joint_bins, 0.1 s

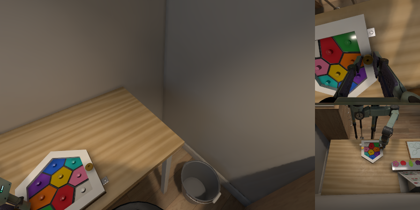R joints -114 90 77 122 83 101 165, 464 322 49, 0 0 -100, -10 100 0, 30. Torso joints 574. Base. Camera 234 -31 531, 70 -27 -66, -36 -93 0

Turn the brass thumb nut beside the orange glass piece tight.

128 130 129 128 127 126 88 65 128 128 128 128
